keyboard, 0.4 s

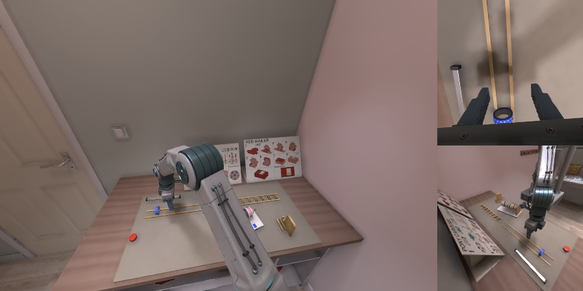R -243 638 509, 1 100 0, 20 0 -98, 59. Base. Camera 739, 0 50 87, 100 0 0

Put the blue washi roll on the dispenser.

> a68 f21 w7 e2
